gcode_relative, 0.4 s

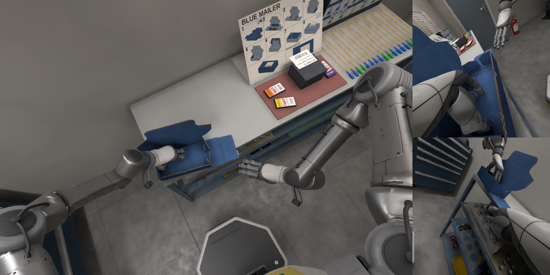R 346 -253 840, 7 5 -100, 77 63 9, 39, tips 30 105 101, 29 155 104, 4 165 111, -19 157 105. L 577 56 900, 0 0 -100, -13 99 0, 55, tips 13 -15 134, 26 -87 136, 7 -87 135, -11 -44 72. Base. Camera 278 -17 1786, 35 -11 -93, -46 -88 -7

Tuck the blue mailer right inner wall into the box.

T1 G91 G1 X38.1 Y0.4 Z1.0 A0.0 B-0.2 C1.8 S39.3
T2 G91 G1 X-0.7 Y-0.2 Z-8.0 A0.0 B0.0 C0.0 S55.6
